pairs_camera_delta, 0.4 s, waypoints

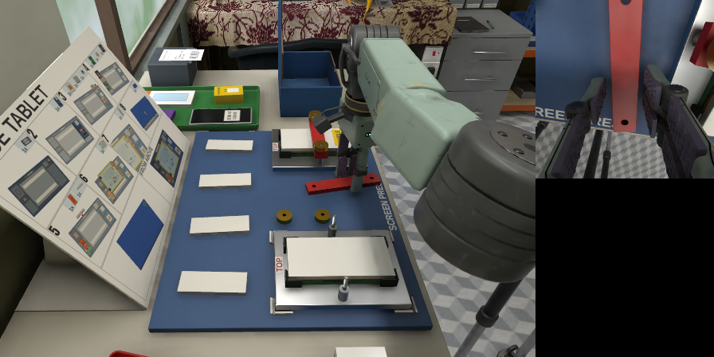R 160 -6 749, 1 77 64, -20 -63 75, 36. Camera 1333, -1 -77 -64

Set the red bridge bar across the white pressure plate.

position x=+0 y=+2 z=+1 rotation rx=+0.3 ry=+0.3 rz=+0.4 grip=-17
